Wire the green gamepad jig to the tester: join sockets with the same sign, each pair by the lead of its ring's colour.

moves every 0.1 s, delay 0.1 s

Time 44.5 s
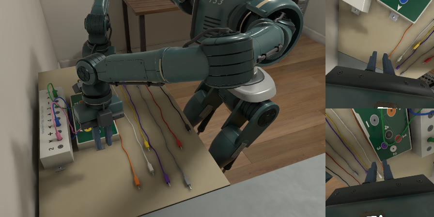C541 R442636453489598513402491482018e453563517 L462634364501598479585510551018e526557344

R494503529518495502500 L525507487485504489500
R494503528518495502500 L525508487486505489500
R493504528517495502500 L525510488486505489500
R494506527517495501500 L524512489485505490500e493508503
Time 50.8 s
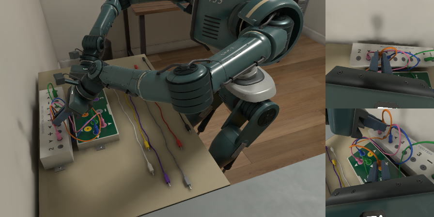C541 R431643419488563424401500516010e456590532 L418638393427567487482500598010e513580353

hold
L501500500
hold
hold
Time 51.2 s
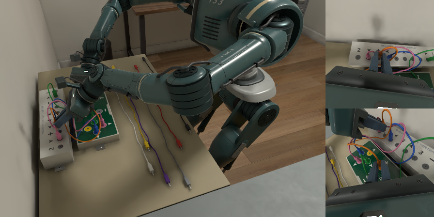C541 R431643419488563423401500516010e456590532 L418638393427567487482500598010e513580353

R500501500 L500501500
R501503499 L500502500
R501503499 L500503500
R500503500
R500503500 L500503500
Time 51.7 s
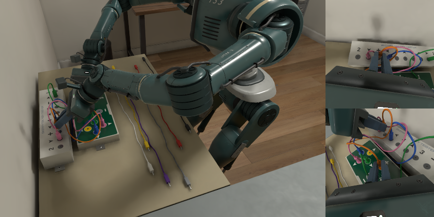C541 R431644419488563423401500516010e456591531 L418639393427567486482500598010e513581353

R500504500 L499504501
R500505500 L500505500
R500506501 L501506500
hold
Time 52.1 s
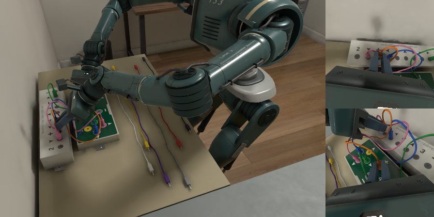C541 R431646419488562423401500516010e456592531 L418640393426566487482500598010e513582353

hold
hold
R501509501502500499500 L501509500
R501514502503500499500 L502514500501500498500
